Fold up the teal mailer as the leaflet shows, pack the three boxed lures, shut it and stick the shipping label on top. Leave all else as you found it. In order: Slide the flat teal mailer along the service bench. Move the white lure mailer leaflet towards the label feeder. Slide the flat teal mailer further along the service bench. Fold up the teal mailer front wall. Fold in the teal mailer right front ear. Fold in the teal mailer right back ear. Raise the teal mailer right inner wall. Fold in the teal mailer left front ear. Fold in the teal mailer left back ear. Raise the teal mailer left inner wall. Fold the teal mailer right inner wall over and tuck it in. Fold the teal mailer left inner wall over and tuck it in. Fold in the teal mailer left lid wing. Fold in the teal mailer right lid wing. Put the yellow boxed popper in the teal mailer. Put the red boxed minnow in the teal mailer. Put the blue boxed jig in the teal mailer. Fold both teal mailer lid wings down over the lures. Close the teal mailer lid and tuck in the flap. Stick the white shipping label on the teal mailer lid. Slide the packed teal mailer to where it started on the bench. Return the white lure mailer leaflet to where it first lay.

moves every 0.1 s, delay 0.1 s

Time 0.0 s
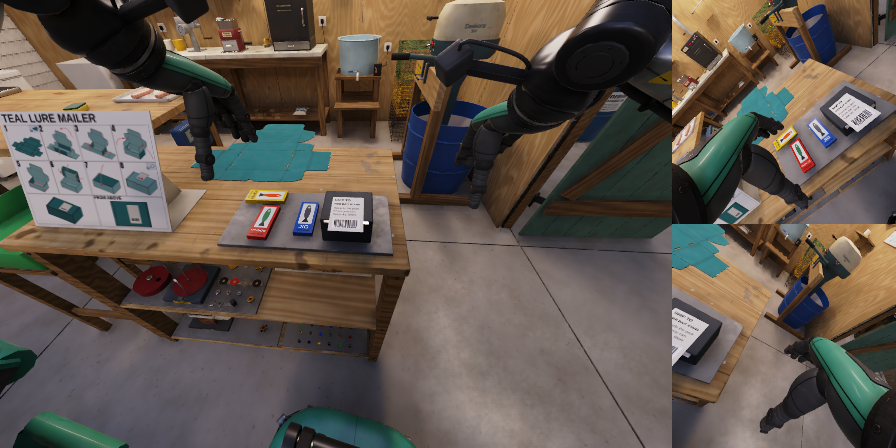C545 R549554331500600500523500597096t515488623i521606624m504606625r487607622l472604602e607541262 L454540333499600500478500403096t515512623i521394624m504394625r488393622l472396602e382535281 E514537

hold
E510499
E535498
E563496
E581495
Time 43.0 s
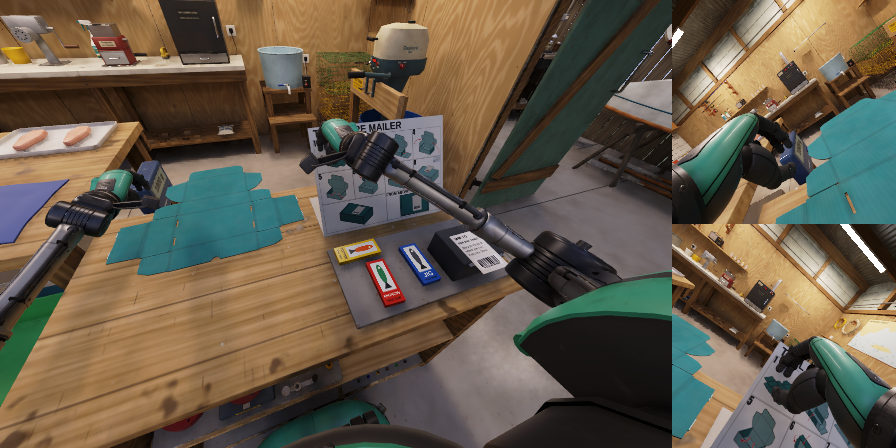C544 R493568381480580557471440574020t515529624i523565625m506565625r490540566l479539560e584572303 L367596374477579557528561426021t515471624i524435626m506435625r490460566l479461560e396578245 E481540

B500544501
B499539501
B499533500
B500526500
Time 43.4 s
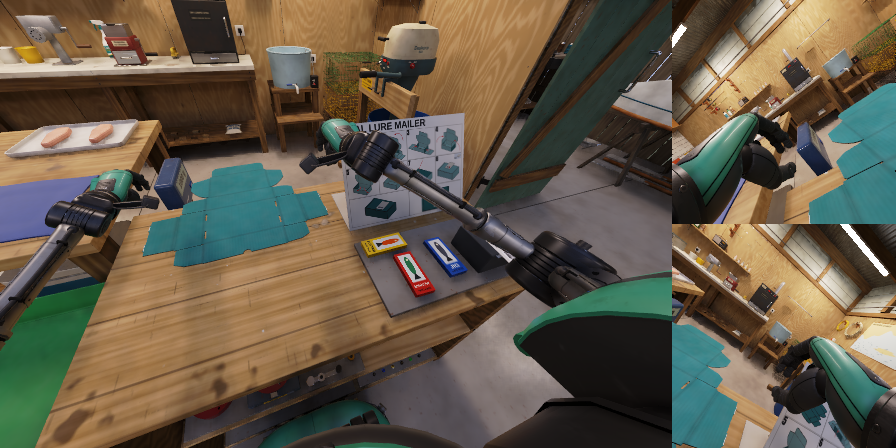C544 R493568381480580557471440574020t515529624i523565625m506565625r490540566l479539560e584572302 L367596374477579557528561426021t515471624i524435626m506435625r490460566l479461560e396578245 E481540

B500519500
B500512500
hold
hold
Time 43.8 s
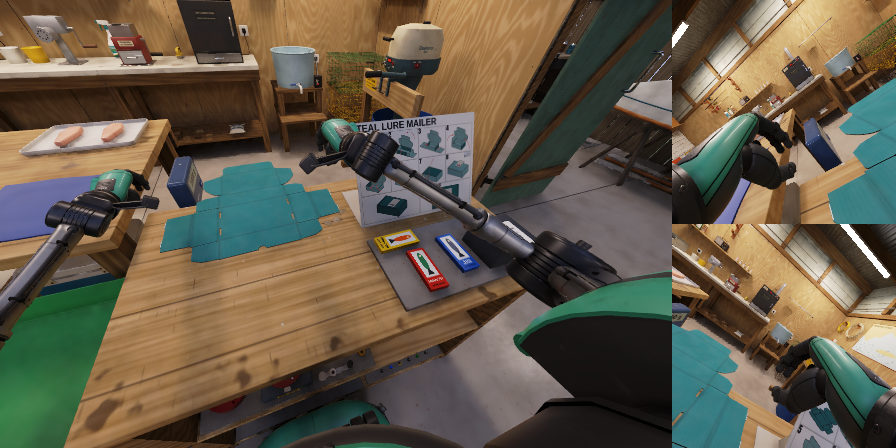C544 R493568381480580557471440574020t515529624i523565625m506565625r490540566l479539560e585572303 L367596374477579557528561426021t515471624i524435626m506435625r490460566l479461560e396578245 E481540

hold
hold
hold
hold
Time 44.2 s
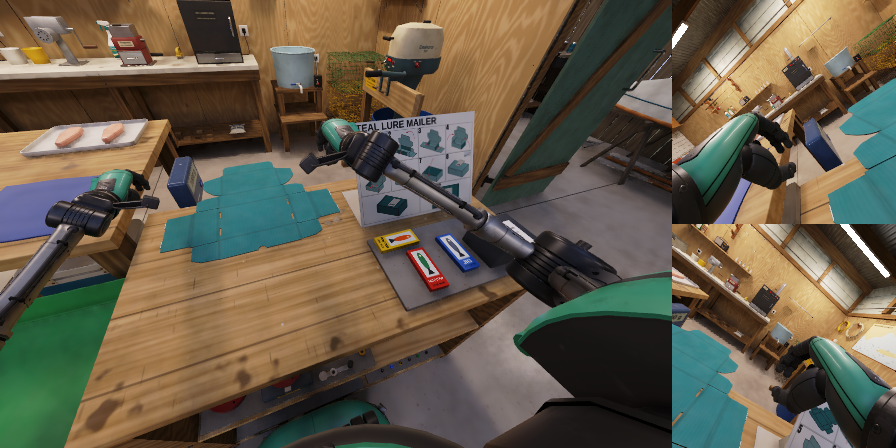C544 R493568381480580557471440574020t515529624i523565625m506565625r490540566l479539560e584572302 L367596374477579557528561426021t515471624i524435626m506435625r490460566l479461560e395578245 E481540

R500503500e494513497 L500504500e504507501
R500511501e485534493 L501512500e509521503
R500520501e478551490 L501521500e512533504
R500522501e476554490 L500522500e511537504
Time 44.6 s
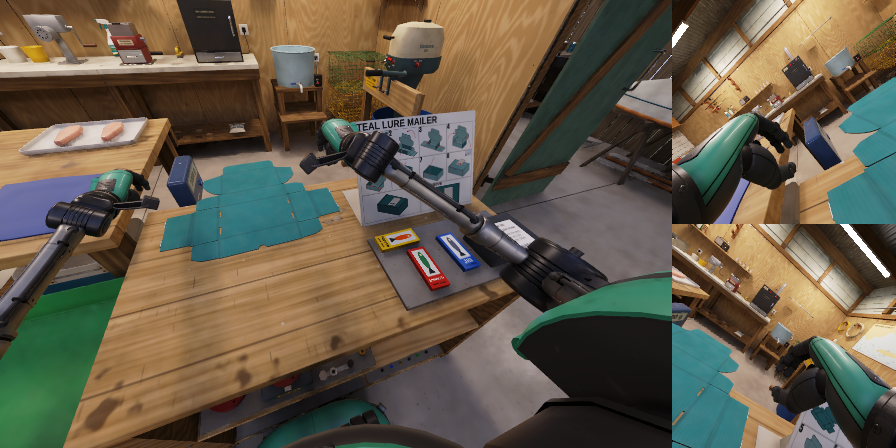C545 R493568381480580557471440574020t515529624i523565625m506565625r490540566l479539560e581576301 L367596374477579557528561426021t515471624i524435626m506435625r490460566l479461560e397580245 E481540

R500515500e476547491 L499515501e510532504
Re476533491 L499504500e509520504
Le506508502
R501497498
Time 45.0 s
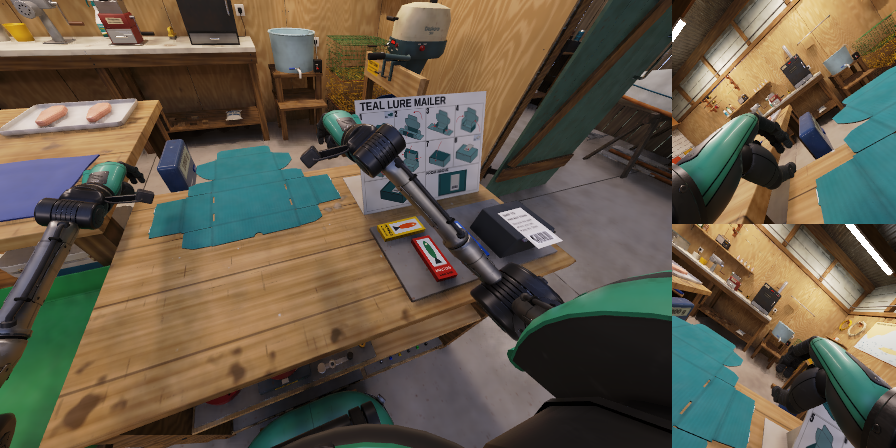C546 R494567378480580556471440575020t515529624i523565625m506565625r490540566l479539560e573587293 L368595370477579557528561426021t515471624i524435626m506435625r490460566l479461560e403584243 E481540

hold
hold
E501500
E514502
